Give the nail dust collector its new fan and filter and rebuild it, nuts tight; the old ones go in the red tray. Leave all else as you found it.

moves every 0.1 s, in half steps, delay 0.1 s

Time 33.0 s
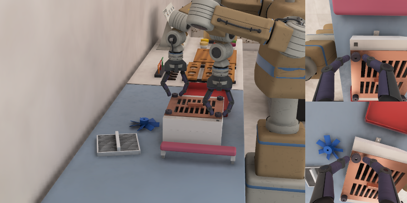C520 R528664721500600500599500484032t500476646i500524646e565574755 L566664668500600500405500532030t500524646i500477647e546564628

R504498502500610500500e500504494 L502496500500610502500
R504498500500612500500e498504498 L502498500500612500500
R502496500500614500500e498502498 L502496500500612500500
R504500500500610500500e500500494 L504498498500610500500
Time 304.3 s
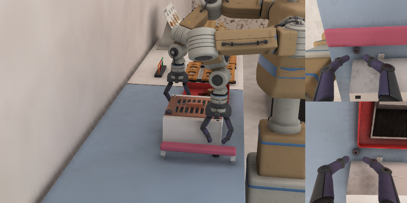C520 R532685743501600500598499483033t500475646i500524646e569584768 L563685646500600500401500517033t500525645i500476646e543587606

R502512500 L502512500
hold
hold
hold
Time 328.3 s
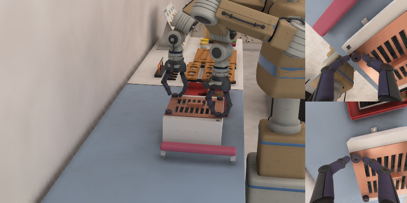C520 R528664722500600500598500479030t500477645i500523646e568567750 L566664668500600500418500557030t500524646i500477646e548561628

R502498500500390500500e498508498 L502498500500390500500
R504498500500390500500e500502500 L502498500498388500500
R504496500500388500500e500500498 L504498500498388500500
R502496500500388500500e500500498 L504498500500388500500
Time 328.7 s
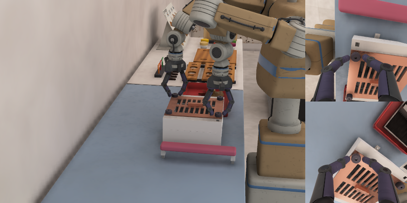C520 R528664722500600500582500558030t500477645i500523646e568567751 L566664668500600500403500478030t500524646i500477646e547564628

R502498500500388500500e498506496 L502498500500388500500
R502498498500388500500e498508496 L502498498500388500500
R504498500500390500500e498508498 L502498498500390500500
R504496500500388500500 L502496500500388500500
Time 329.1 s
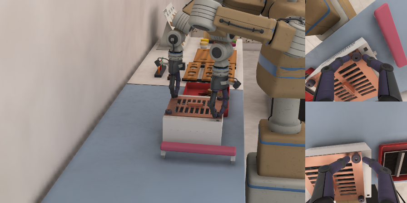C520 R528664722500600500511500599030t500477645i500523646e568567751 L566664667500600500452500412030t500524646i500477646e546566627

R502496500498390500500e500498496 L502496500500390500500
R502498500500390500500t500504500i500495500 L502498500500390500500t500494500i500504501
R504498500500392500500 L502498500500392500500
R504496500500414500500t500503501 L504498500500414500500t500494500i500504500e500506500
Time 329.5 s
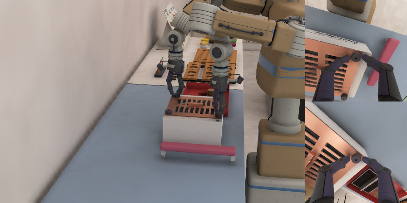C520 R528664722500600500434500575026t500478645i500521646e569565749 L566664668500600500532500405027t500521646i500478647e545570625

R504496500500458500500t500503501i500495500 L502498500500458502500t500499499
Rt500501501i500499500 Lt500492497i500512496
Rt500509497i500485495 Lt500483492i500524489
R502498500t500519491i500470485 Lt500473487i500535480
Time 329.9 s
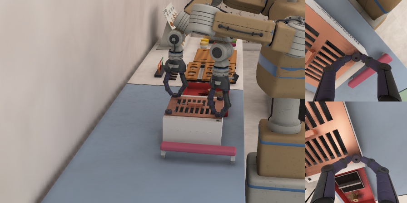C520 R528664722500600500415500553020t500482646i500518647e569563748 L566664668500600500558500419018t500518646i500483646e546569626

Rt500525486i500462477 Lt500471484i500538476
Rt500523488i500466480 Lt500471484i500538477
R504496500500526500500t500523489i500466482 L502496500500526500500
R502496500500570500500t500525488i500463479 L502496500500570500500t500471485
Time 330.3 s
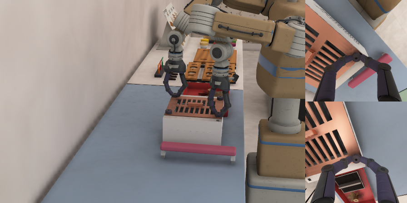C520 R528664722500600500419500559017t500483645i500517646e569564749 L566664667500600500551500414016t500517645i500484645e546569626

R502496500500600500500t500526487i500461478 L502496500500600500500t500471484i500539476
R504496500500610502500i500462478 L502496500500608500500
R502496500500610502500t500525487 L502496500500610500500e504484502
R502496500500612500500i500463479 L502496500500612500500
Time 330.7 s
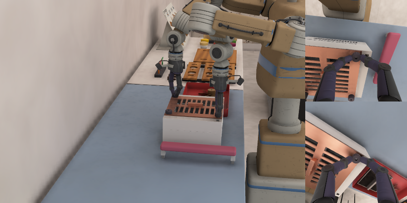C520 R528664722500600500486500599016t500483645i500516646e568569752 L566664667500600500476500403016t500517645i500484645e546567626

R504496500500610500500 L502496500500610500500
R504496500500608500500t500524488i500464480 L502496500500610500500
R504496500500608500500 L502496500500610502500e506484506
R504496500500610500500e498518500 L502496500500610502500t500471484i500540475
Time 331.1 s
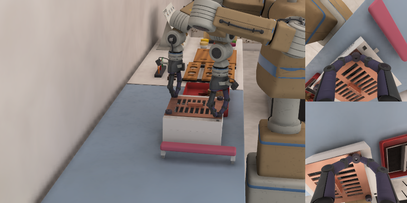C520 R528664722500600500563500577017t500483645i500516646e567574753 L566664668500600500412500453016t500516645i500484645e547564627

R504496500500612500500e498506498 L502496500500610500500
R504498500500612500500e500502494 L502496500500612500500
R504496500500610500500e500504496 L502496498500612502500
R504496500500612500500e500500496 L502496498500614502500
